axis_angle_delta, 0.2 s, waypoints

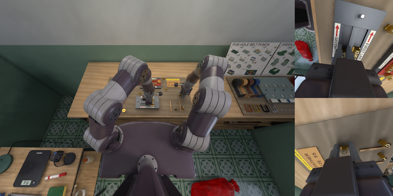R 443 -310 34, 1 -1 -100, -100 -2 -1, 34. L 351 -11 46, 0 0 -100, 100 0 0, 15. Base. Head 0 62. Camera 6 -1 794, 47 0 -88, 0 -100 0

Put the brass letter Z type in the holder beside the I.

right position: 0.1 0.0 0.0; gripper: 0.9
left position: 0.0 0.0 -0.2; rotation: -0.26 0.67 0.69 0.1; gripper: 3.0
base: 0.0 0.0 0.0
head: 0.0 -0.1
